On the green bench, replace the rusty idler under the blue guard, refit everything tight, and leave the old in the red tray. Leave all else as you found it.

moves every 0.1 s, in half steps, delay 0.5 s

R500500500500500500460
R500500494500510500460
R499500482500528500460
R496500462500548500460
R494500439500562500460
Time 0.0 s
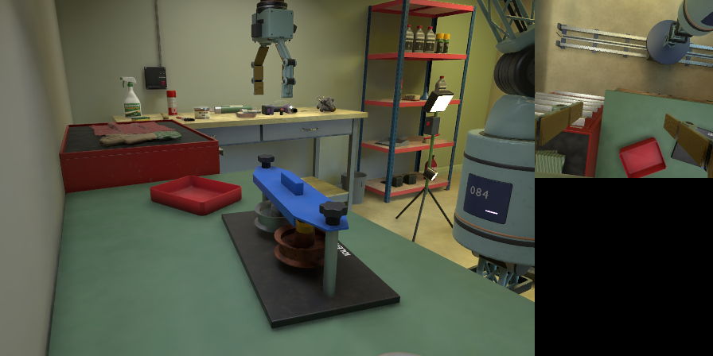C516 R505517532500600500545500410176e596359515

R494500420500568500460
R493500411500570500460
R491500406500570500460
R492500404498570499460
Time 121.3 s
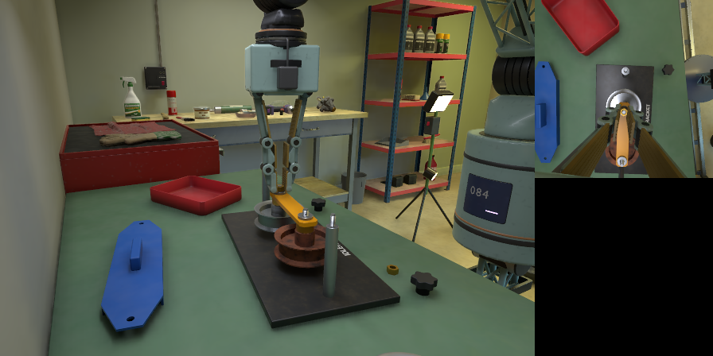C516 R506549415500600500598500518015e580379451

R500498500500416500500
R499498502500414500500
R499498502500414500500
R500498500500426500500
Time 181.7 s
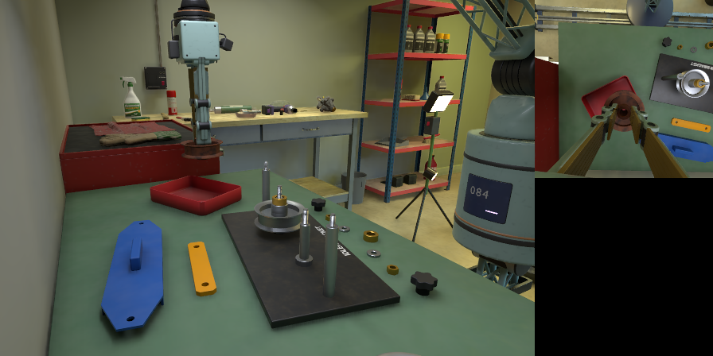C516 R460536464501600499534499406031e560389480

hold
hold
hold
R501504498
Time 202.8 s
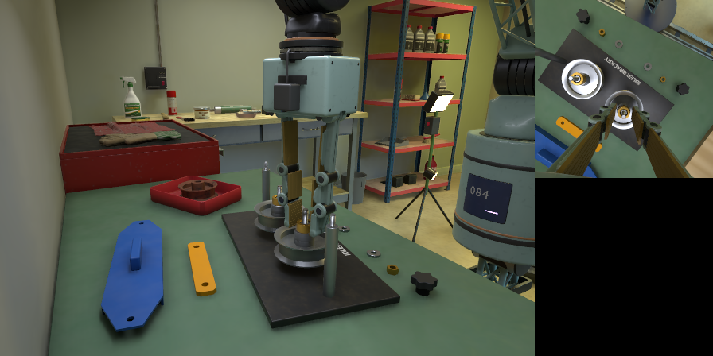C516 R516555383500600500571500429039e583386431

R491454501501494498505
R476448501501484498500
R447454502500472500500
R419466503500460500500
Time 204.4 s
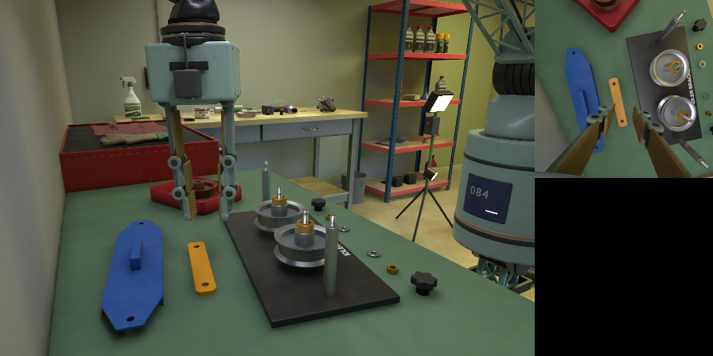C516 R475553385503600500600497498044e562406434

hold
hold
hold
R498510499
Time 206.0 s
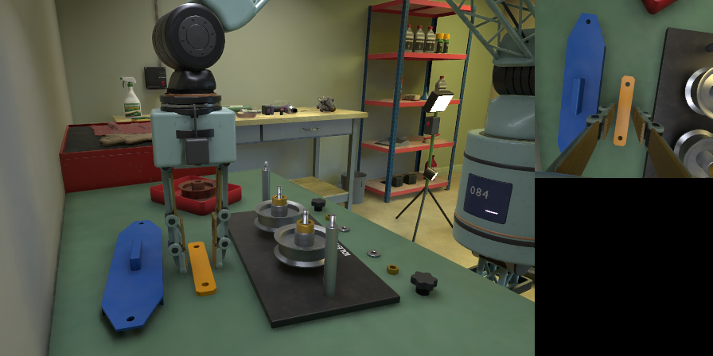C516 R472574385500600500596500528044e555419431

hold
R500492500
R500482500
R502458501
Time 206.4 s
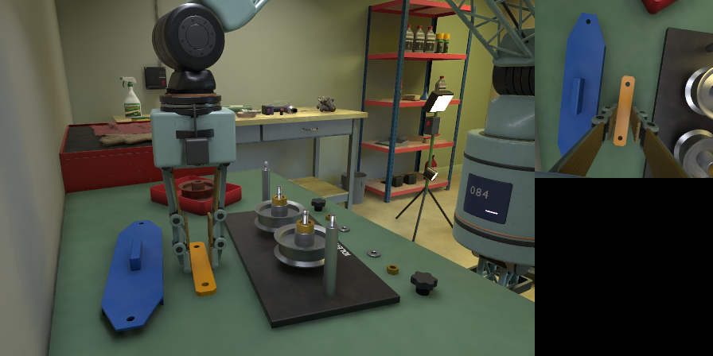C516 R472574385500600500596500528030e555419431

R506436502
R517414507
R528406511
R545412516
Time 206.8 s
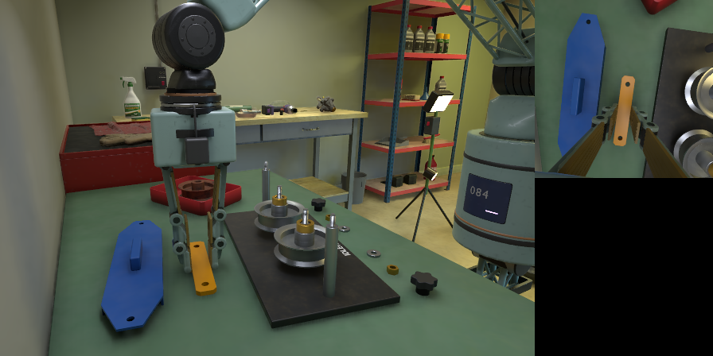C516 R472573385500600500596500528029e555418431

R561422520
R576440525
R586454528
R593472532
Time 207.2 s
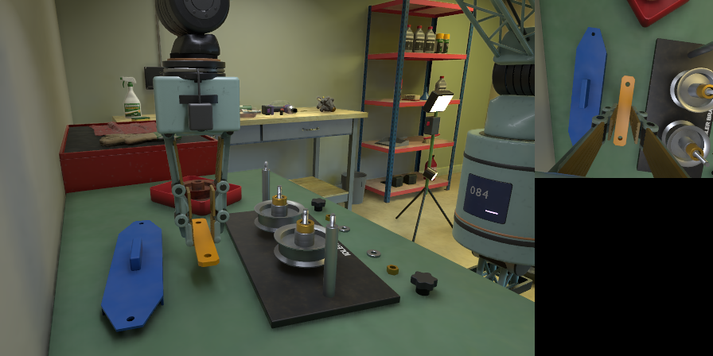C516 R474559386499600500596501528029e559410433

R593484532
R586496528
R574502526
R551512519
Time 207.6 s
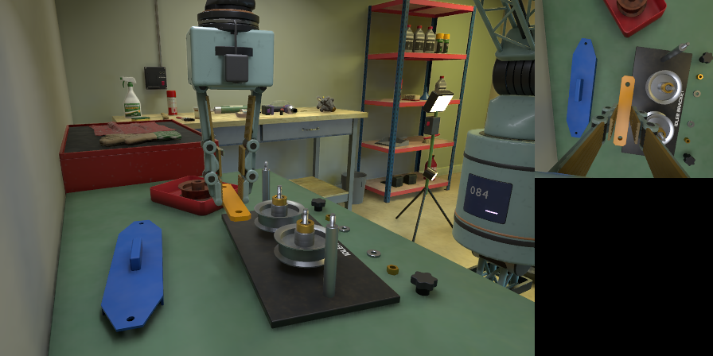C516 R487545391498600499596502528029e571393438

R526514511
R507512503
hold
hold
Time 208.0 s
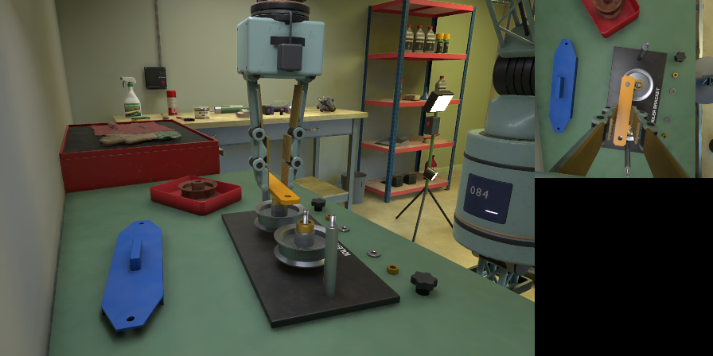C516 R506542397498600499596502528029e583380443

R500502500
R501506498
R501514498
R500518500
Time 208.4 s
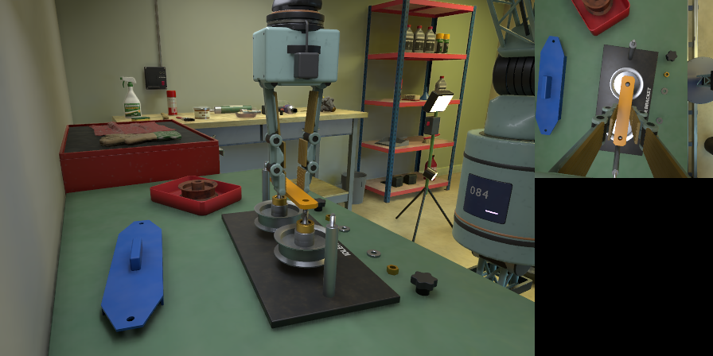C516 R511545399500600500596500528029e585378443

R500524500
R500524500
R500520500
R500514500
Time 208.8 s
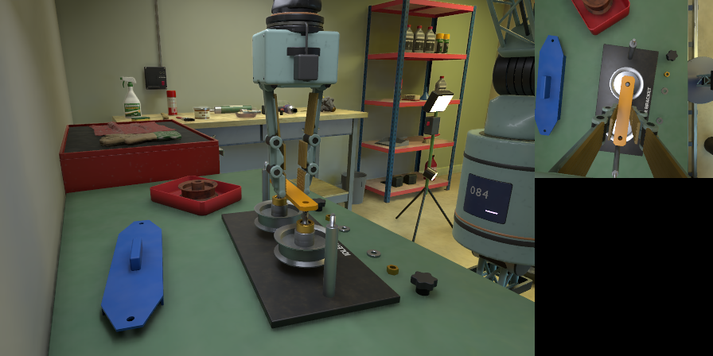C516 R511546399500600500596500528029e584379443

hold
hold
hold
R500502500500498500511
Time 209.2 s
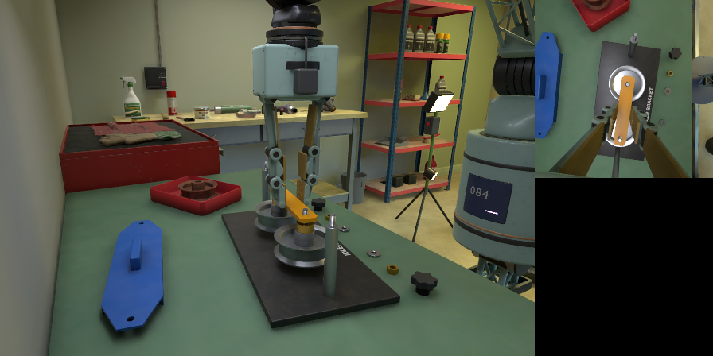C516 R511550399500600500596500528029e582381441

hold
R500502500500500500500
hold
R500498500
R500494500
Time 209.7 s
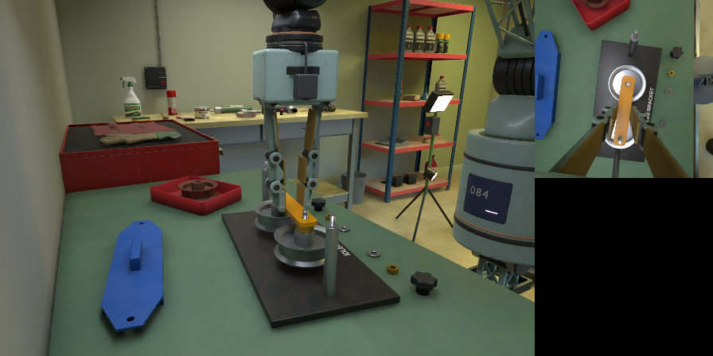C516 R511552399500600500596500528029e581382441

R502486501
R500476500
R509470499500504500496
R527466498500508500500
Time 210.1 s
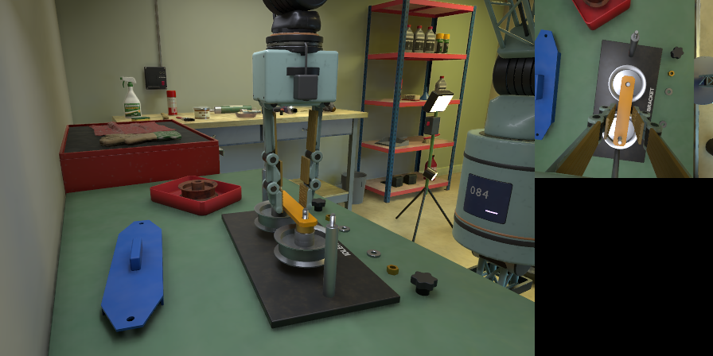C516 R511552399500600500596500528041e581383441

R555472497500516500500
R585486494500522500500
R601508491501524498500
R609524493501526498500
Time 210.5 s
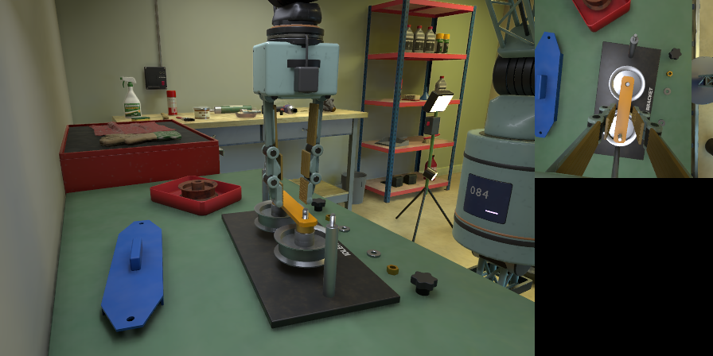C516 R511549399500600500596500528041e582381442

R601542491501526498500
R589562493502526496500
R567580495500526496500
R545590497500526496500
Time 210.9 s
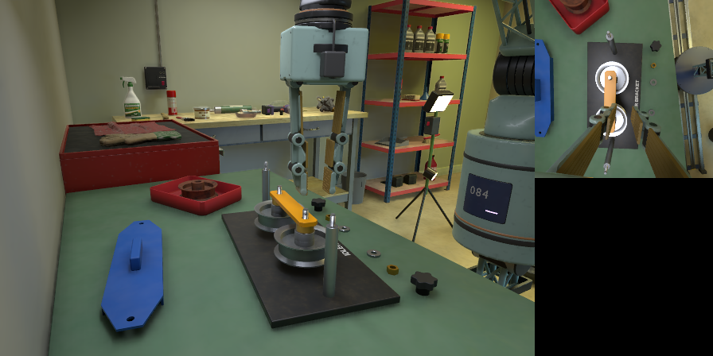C516 R524545398499600500599501515037e591374443

R524578499499524497500
R509556499499518497500
R502528501498512499500
R500510500
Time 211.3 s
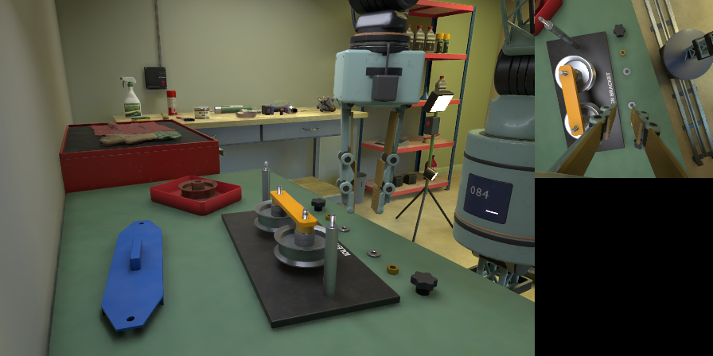C516 R544555396498600500600502496037e598372438

R500502500
hold
hold
R500508500
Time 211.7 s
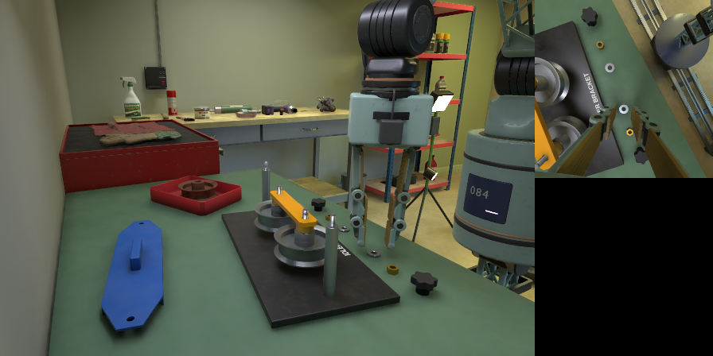C516 R549568396500600500598500482037e592380430

R500516500
R500522500
R500520500
R500512500
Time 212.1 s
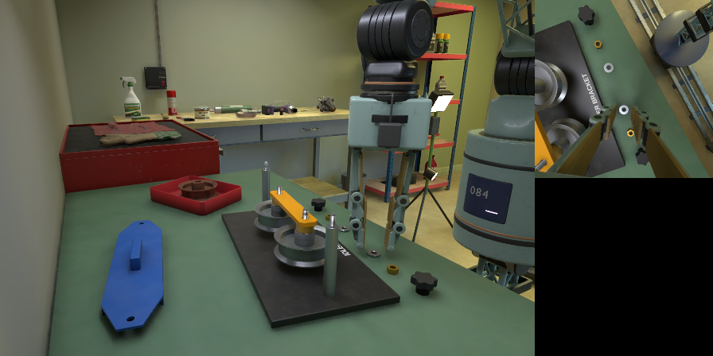C516 R549570396500600500598500480037e591380430

hold
R500502500500500500500
R500502500500500500464
hold
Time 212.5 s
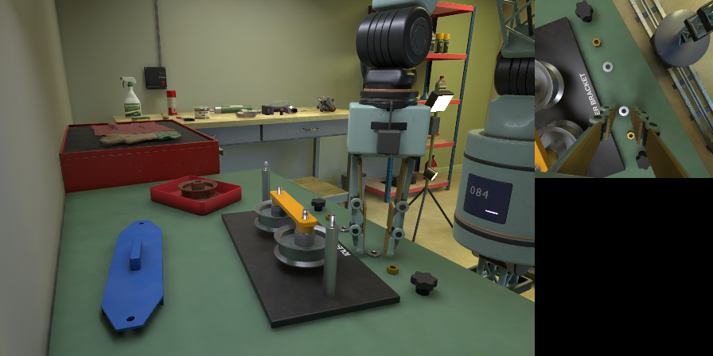C516 R549573396500600500598500480037e590382429

hold
hold
hold
hold
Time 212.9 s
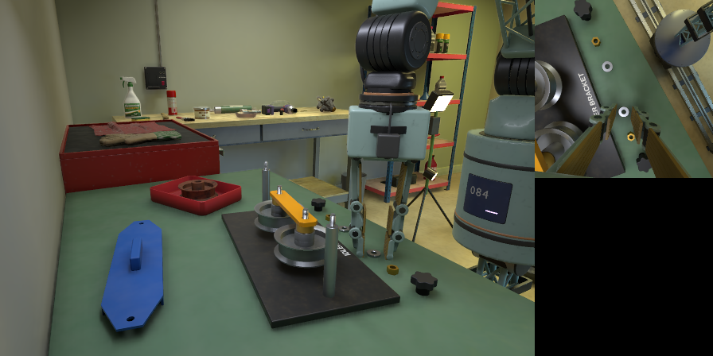C516 R549574396500600500598500480037e589383428

R500496500
R500488500
R498470499500502500500
R496450498500506500500
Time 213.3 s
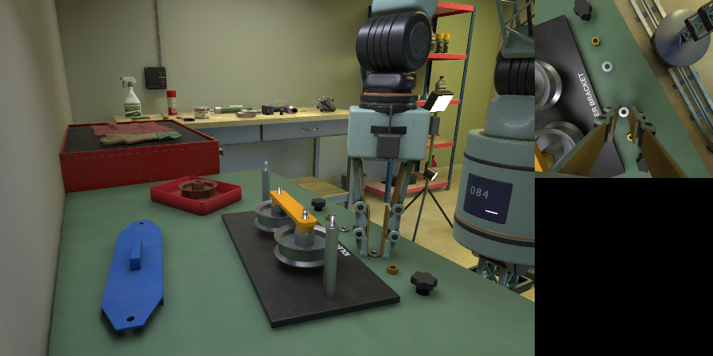C516 R549574396500600500598500480023e589383428

R493428497501512498500
R485414494501518498500
R472410489501522498500
R459414485501522498500
